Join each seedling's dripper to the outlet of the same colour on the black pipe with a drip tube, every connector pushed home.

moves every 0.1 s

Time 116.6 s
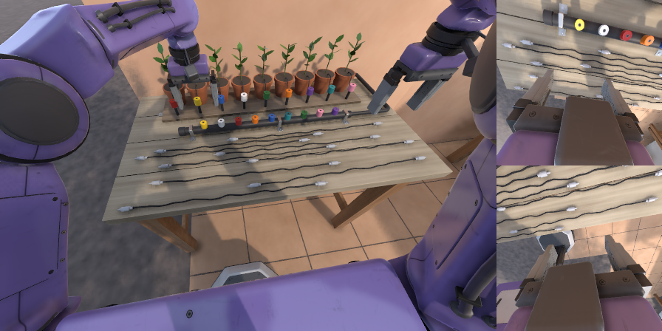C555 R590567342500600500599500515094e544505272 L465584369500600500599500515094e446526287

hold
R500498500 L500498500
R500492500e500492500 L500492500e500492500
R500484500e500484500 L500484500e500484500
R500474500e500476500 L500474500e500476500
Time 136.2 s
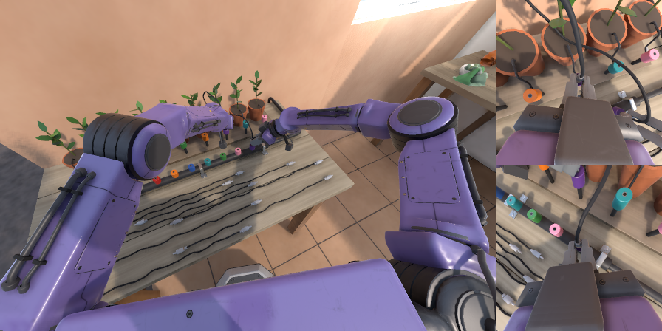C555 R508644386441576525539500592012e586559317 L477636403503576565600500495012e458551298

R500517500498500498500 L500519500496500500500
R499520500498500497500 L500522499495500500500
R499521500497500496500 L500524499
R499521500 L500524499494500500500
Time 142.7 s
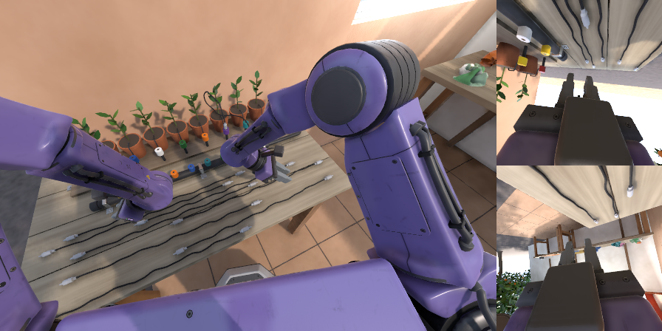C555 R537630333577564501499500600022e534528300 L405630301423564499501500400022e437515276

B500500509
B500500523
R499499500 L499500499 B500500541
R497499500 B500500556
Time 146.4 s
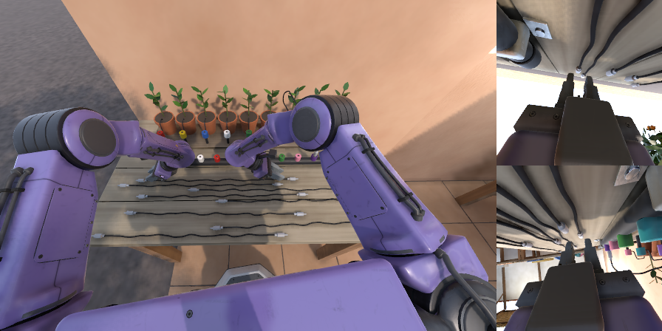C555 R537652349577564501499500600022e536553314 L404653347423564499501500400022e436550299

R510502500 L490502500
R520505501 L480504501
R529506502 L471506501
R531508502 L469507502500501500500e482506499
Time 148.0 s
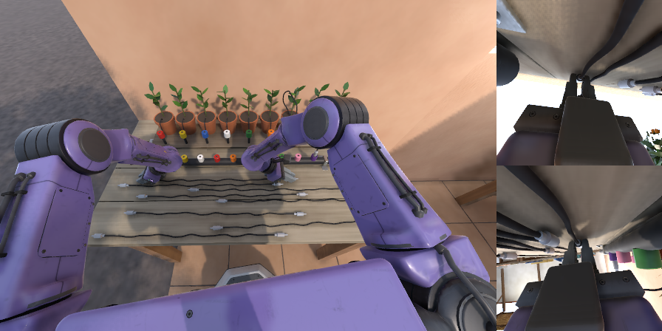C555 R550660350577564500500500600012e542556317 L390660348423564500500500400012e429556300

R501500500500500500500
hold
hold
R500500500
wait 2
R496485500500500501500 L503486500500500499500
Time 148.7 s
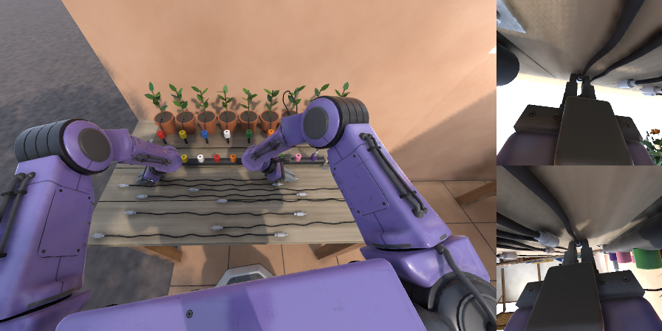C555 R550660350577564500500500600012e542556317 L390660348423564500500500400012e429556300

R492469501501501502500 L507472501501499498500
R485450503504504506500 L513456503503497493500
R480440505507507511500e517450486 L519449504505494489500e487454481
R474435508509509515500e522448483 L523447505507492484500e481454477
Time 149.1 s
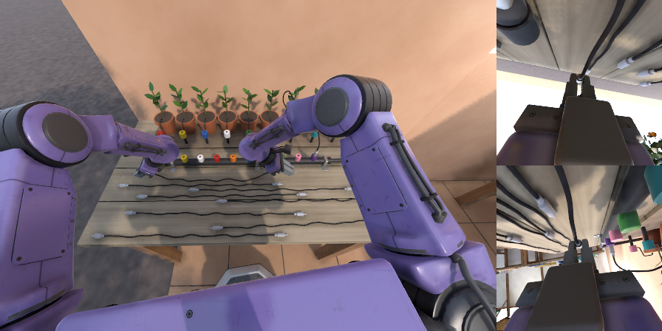C555 R546645351572570500504495600012e544545314 L394647349428570500504503400012e428546297

R471434511510510517500e524452481 L527449507508491482500e479458475
R467436515511511519500 L529452509509491480500
R464437518511512519500 L531455510509491480500
R462440520511512520500 L532458511509491479500
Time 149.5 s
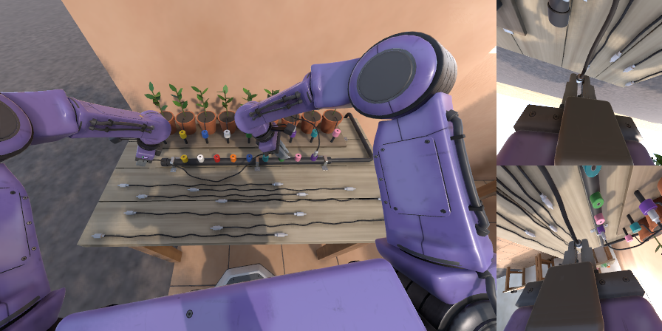C555 R537628355558581502516487598012e551530308 L402634351442582501514510401012e422533289

R461444521511512520500 L533462511509491479500
R461449523512512520500e512483488 L533466512510490479500
R461453525512512520500 L534469513510490479500
R461458526512512521500 L533473513510490479500
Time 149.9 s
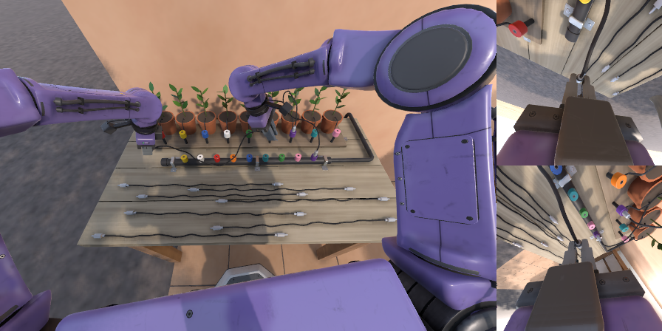C555 R523609363538592507534479592012e555524303 L414621355464593506529517406012e417527283

R462462527512512521500 L533476512509491478500
R462466527512512521500 L533479512509491478500
R462470528512512520500 L532482512509491478500e481500489
R462475528512512520500 L531485512510490479500e481502490
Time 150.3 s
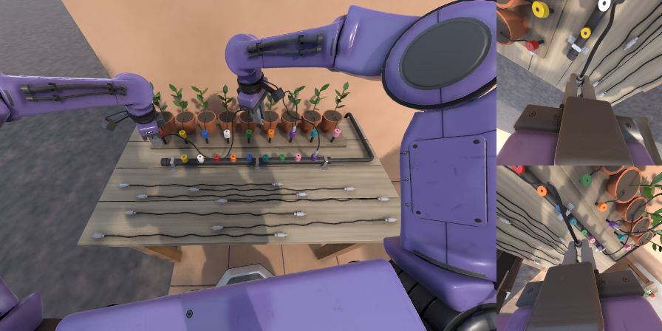C555 R512599370520597514549478584012e555523302 L423615358483598512540518410012e412526279

R463479528512512520500 L531487512510490479500
R465484528513512521500 L529491511510490479500
R466488528513511521500 L529494510510491479500
R468494528513511521500 L528498510510491478500
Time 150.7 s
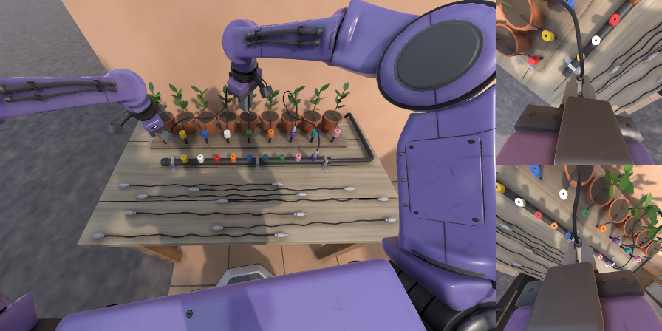C555 R500593380499596527566480573012e554523303 L434612362506597523555516418012e407527276

R468499527512512520500 L527501510510491478500
R470506526512512520500 L526505509510491478500
R471512525512512520500 L524508509510491479500
R473519524513512520500 L523514508509491479500
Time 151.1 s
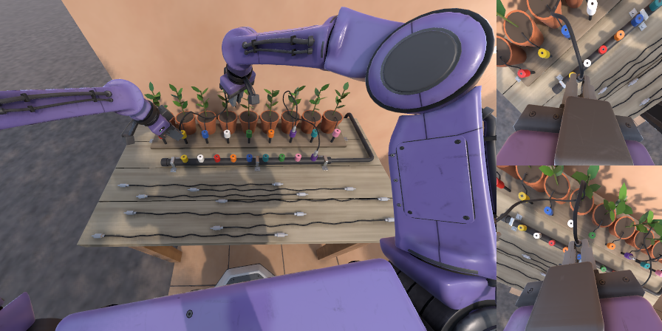C555 R491594387485591539577486563012e553525304 L441613365524591533565511425012e401530274

R475525523513512520500e492508505 L521518507509490479500
R477535521512511520500e486511506 L520524506509491480500
R479545519510510518500e480516507 L518531505509492482500
R482556515507506512500 L515538505506494487500
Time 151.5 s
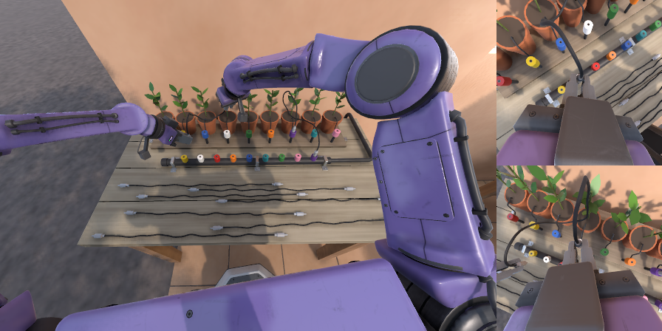C555 R483603394472580553586497551012e548528306 L448620367538581545573503432012e396537275

R485562512 L513544504
R490562508502501503500 L509543503
R495558505 L506540501
R498548502 L503532500
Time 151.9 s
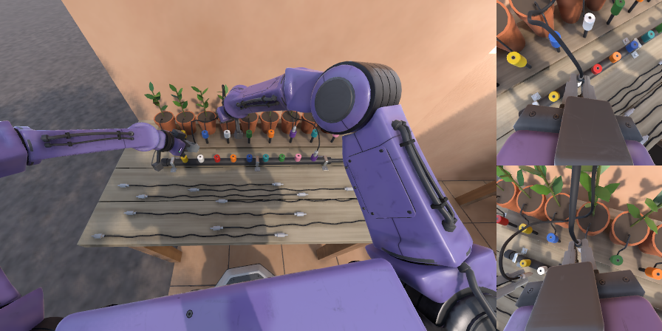C555 R479624398468577556587501549012e541538309 L451635368542577548576500435012e396544280

R499537499 L502525499
R499523498 L500515499
L500508499
hold
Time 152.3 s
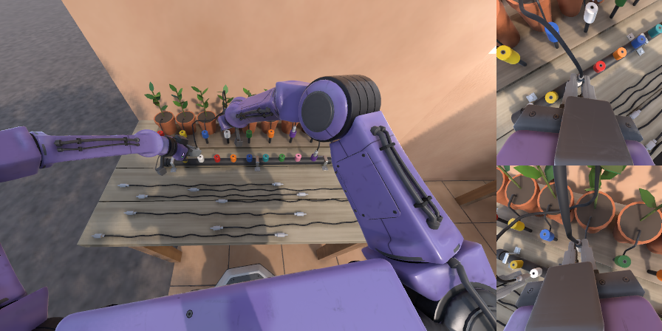C555 R479632398468576556587500549012e538543310 L452640368542577548576500435012e397547282

R501501500
hold
L500500500
R501503500 L500502500
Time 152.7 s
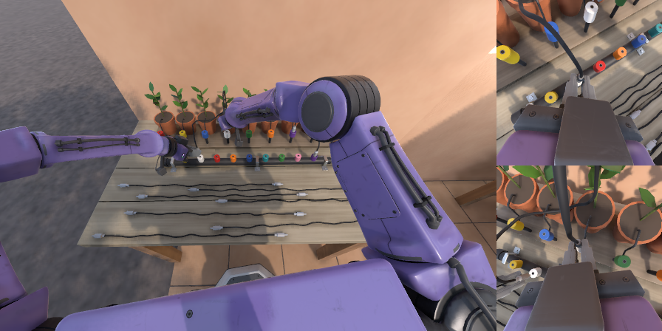C555 R479632398468577556587500549012e537543311 L451640368542577548576500435012e397547282

R502507500500500499500 L499505500
R502510500 L500508500
R501509500 L500508500
R501507500 L500507500
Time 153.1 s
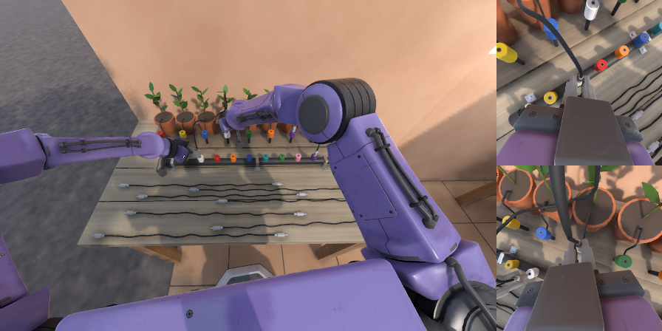C555 R479634398469577556587500549012e537544311 L451642368542577548576500435012e397549283

R500505500 L500505500
R501506499 L500505500
R500507499 L500506500
R500509500 L500508500
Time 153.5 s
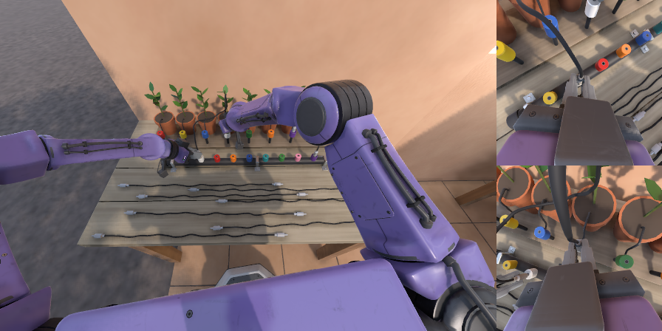C555 R479636398469576556587500549012e536545311 L451644369542577549576500435012e397550284

R500512500499500500500 L500510500500500501500
R500515500498500499500 L500513500499500501500
R501518500497500498500 L500516500498501502500
R501519500496500498500 L501517500497501502500
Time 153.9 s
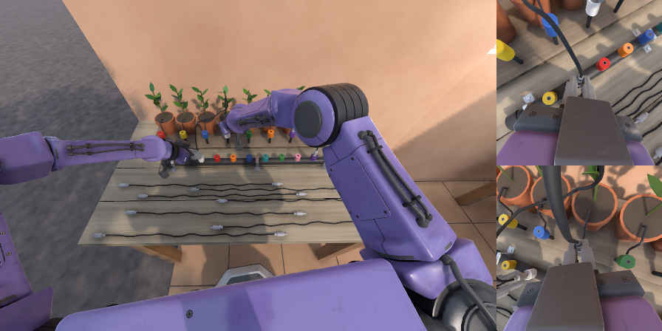C555 R479637399469576557587500548012e535547313 L451646370542576550576501435012e397551286

R501522500 L501519500496501502500
R501523500495500497500 L500520500
R501524500 L500519501
hold
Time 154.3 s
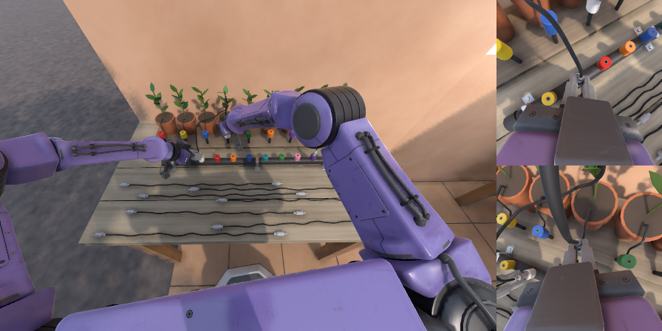C554 R479638400469576557588500548012e535549314 L451647371541576550576502435012e398553288

hold
L501516500495500502500
hold
hold
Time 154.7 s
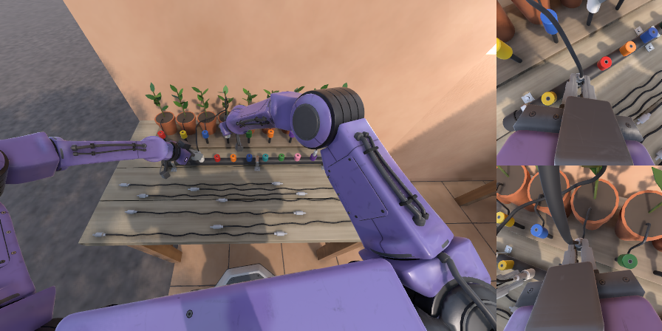C554 R479639400469577556588500548012e535549314 L451647371541577549576501435012e398553288

hold
R500509501498500499500 L500509500498501500500
R500502501500500500500 L500502500499501499500
R500499501 L500500500
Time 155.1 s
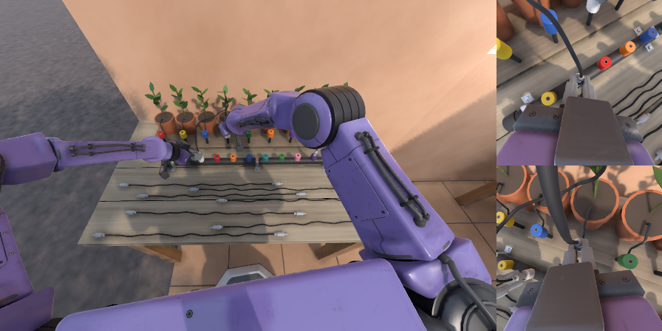C555 R479639398469577556587500548012e535548312 L451647369542576549576500435012e398552285

R500498501500500500518 L500498500499501500518
hold
R501497501 L500498500500500500500
hold
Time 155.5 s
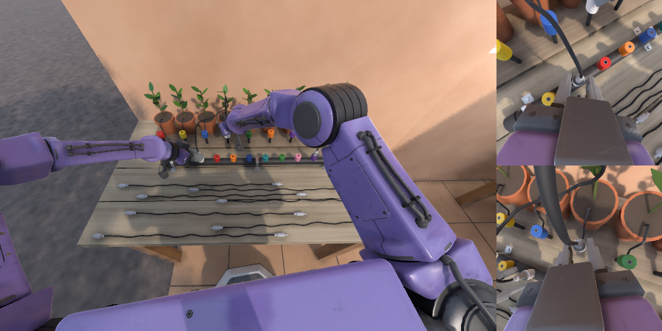C555 R479638398469577556588500548030e535547311 L451646369542577548575500434030e397551284

R501498499 L500499498
R502495496 L497495496
R504489492 L494489492
R507483487 L490483489
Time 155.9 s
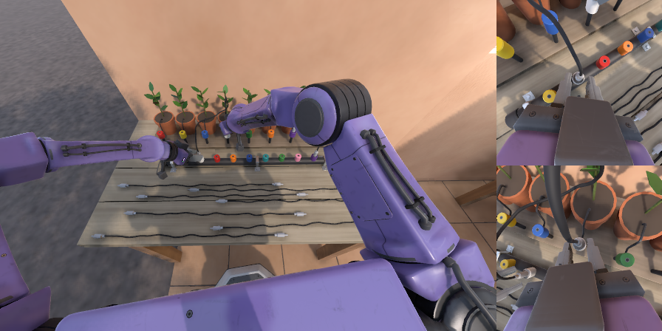C555 R480637396469577556588500548030e535545310 L450645367542577548576500434030e396550283

R508480484 L489479487
R507484487 L492484489
hold
hold
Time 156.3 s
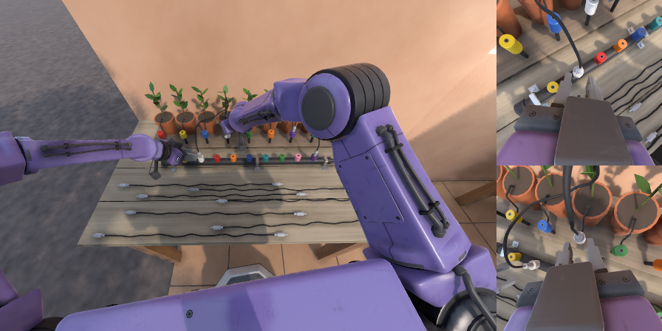C555 R482632393469576557588500548030e536538308 L448640364542577549576500435030e394546279

hold
L500500501
hold
hold
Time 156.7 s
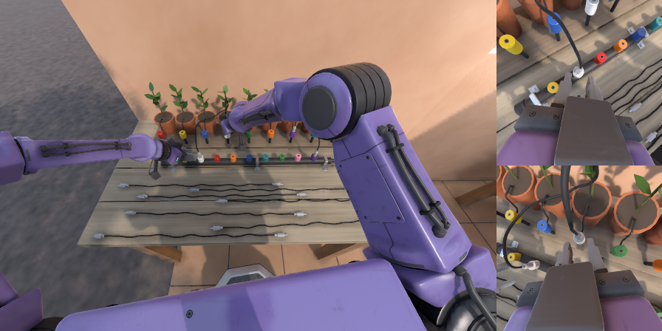C555 R482632393469577556588500548030e536538307 L448640364542577548576500434030e394546278

R505488490 L495494496
R512477481499499499500 L490489492499501502500
R520465468496496493500 L482482486497503507500
R525461458493493488492e539459484 L477479480494506513492
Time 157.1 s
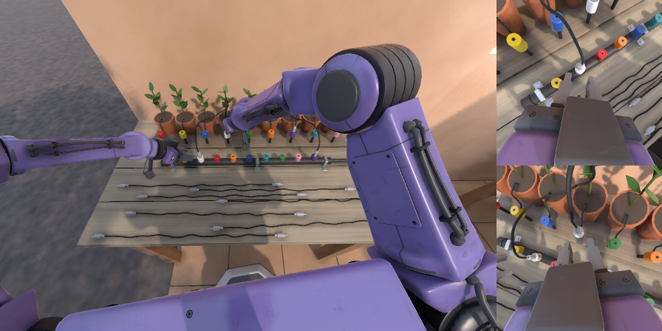C555 R485627388470578555587499549030e538531303 L445637362541578547575501434030e393544275

R527462454490490483500e545464486 L474480478492508518500e507470486
R527468454488488481500 L473483479491509520500
R525476458487488480500 L472488481490509521500
R523483460487487479500 L470490483490509522500
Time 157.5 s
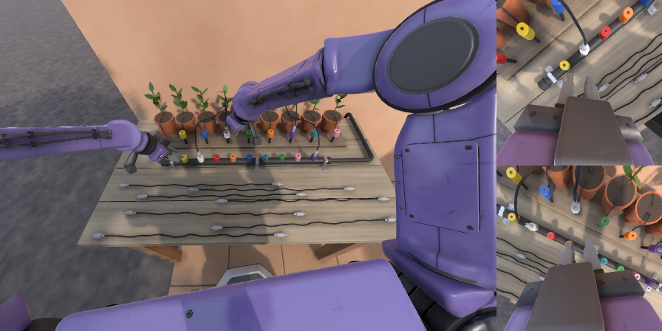C555 R494615373482589542579488561022e551520299 L435631355527590536567510426022e394535272

R521489462487487479500 L469493483490510522500
R520494464487487479500 L470494484490510522500
R520498467487488479500 L471496485490510522500
R519502469487488479500 L471498486490509522500
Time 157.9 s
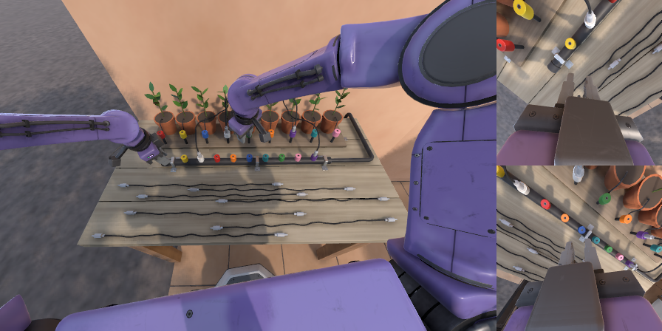C555 R500613363496595530568481571022e555518298 L427629351510596525556515419022e400528271

R518506472487488479500 L471500488490509522500
R516509474487488479500 L470502488490509522500
R515512475487488479500 L471503489490509521500
R515515478488488479500 L471504490490509521500e520497512
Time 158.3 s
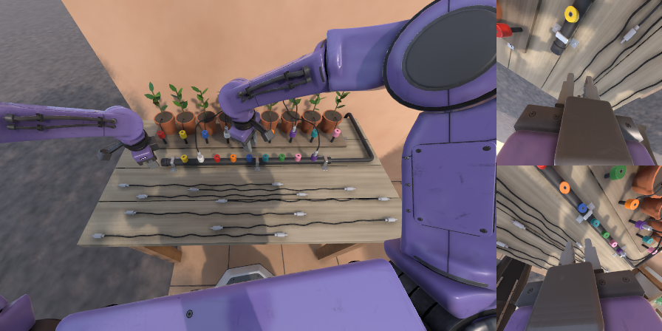C555 R506616354517597516551478583022e552519298 L417630346487598513542518411022e407525274

R515518479488488479500 L471506491490509521500
R514520481488488479500 L472508492490510522500
R513522483488488479500 L472510492490510522500
R513525485488488480500 L472512493490510522500
